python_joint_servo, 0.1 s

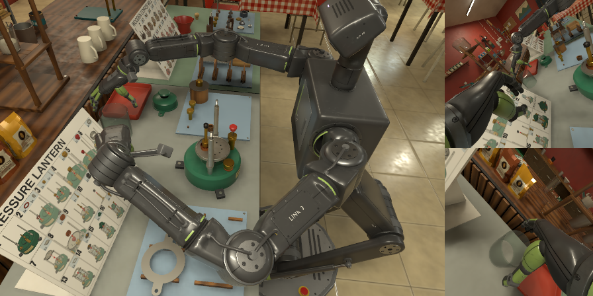R joints 94 15 -95 42 88 -54 13, 724 -119 134, 0 0 -100, 96 28 0, 96, tips 15 -22 117, 21 115 119, 4 115 120, -12 116 116, -28 113 96. L joints 82 51 -62 80 119 -65 -42, 566 190 242, 13 -35 -93, -37 85 -37, 28, tips 15 -26 124, 23 -68 125, 7 -69 125, -10 -40 66, -21 -39 59. Torso joints 337. Base. Camera 301 704 808, 3 -71 -71, -99 -9 5
right.servo_j([1.646, 0.254, -1.656, 0.730, 1.533, -0.944, 0.230])
right.gripper.move(0.096)
right.move_thumb(0.015, -0.022, 0.117)
right.move_index(0.021, 0.115, 0.119)
right.move_middle(0.004, 0.115, 0.120)
right.move_ring(-0.012, 0.116, 0.116)
right.move_little(-0.028, 0.113, 0.096)
left.servo_j([1.431, 0.892, -1.073, 1.401, 2.081, -1.139, -0.736])
left.gripper.move(0.028)
left.move_thumb(0.015, -0.026, 0.124)
left.move_index(0.023, -0.068, 0.125)
left.move_middle(0.007, -0.069, 0.125)
left.move_ring(-0.010, -0.040, 0.066)
left.move_little(-0.021, -0.039, 0.059)
torso.move(0.337)
base.move(0.000, 0.000, 0.000)

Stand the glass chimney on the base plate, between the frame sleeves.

right.servo_j([1.655, 0.272, -1.662, 0.768, 1.524, -0.944, 0.254])
right.move_index(0.021, 0.115, 0.118)
right.move_middle(0.004, 0.116, 0.121)
left.servo_j([1.432, 0.905, -1.071, 1.422, 2.081, -1.134, -0.727])
left.move_little(-0.021, -0.038, 0.059)
base.move(0.021, 0.000, 0.000)
